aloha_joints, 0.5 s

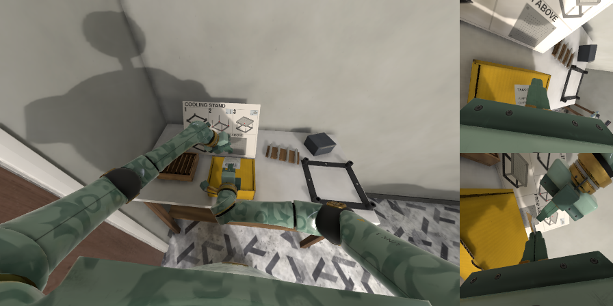R joints 45 4 -96 82 -2 -99 41, 484 43 178, 96 2 -26, 26 1 96, 0. L joints 49 16 -50 63 81 -66 50, 588 56 168, 31 -54 -78, 1 -82 57, 0. Torso joints 487. Base. Head 6 49. Camera 104 8 702, 66 7 -75, 10 -99 0
[0.856, 0.273, -0.869, 1.098, 1.420, -1.159, 0.881, 0.00, 0.791, 0.068, -1.682, 1.429, -0.033, -1.723, 0.722, 0.00, 0.487, 0.000, 0.000, 0.000, 0.100, 0.849]

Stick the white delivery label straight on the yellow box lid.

[0.801, 0.245, -0.887, 1.085, 1.356, -1.085, 0.862, 0.00, 0.754, 0.018, -1.757, 1.255, -0.098, -1.648, 0.824, 0.00, 0.487, 0.000, 0.000, 0.000, 0.098, 0.848]
